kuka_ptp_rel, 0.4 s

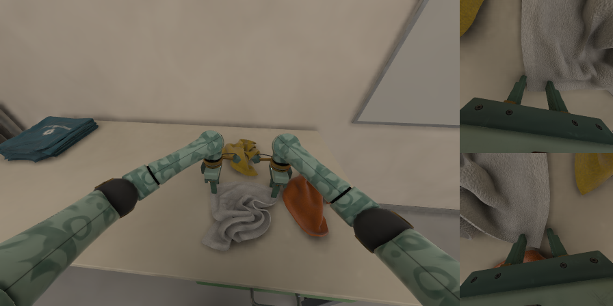R joints 64 12 -52 67 97 -130 -4, 559 -116 835, -8 1 -100, 100 3 -8, 42. L joints 67 16 -60 73 101 -124 1, 548 116 836, -7 -1 -100, -100 -2 7, 40. Torso joints 294. Base. Head 7 40. Camera 167 10 1340, 76 9 -64, 12 -99 0

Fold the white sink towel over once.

R: PTP_REL {A1 0.29, A2 0.10, A3 -0.42, A4 0.03, A5 1.90, A6 -1.43, A7 1.54}
R: GRIP(34.0)
L: PTP_REL {A1 0.52, A2 -0.10, A3 -0.51, A4 -0.59, A5 2.37, A6 -1.49, A7 1.08}
L: GRIP(32.1)
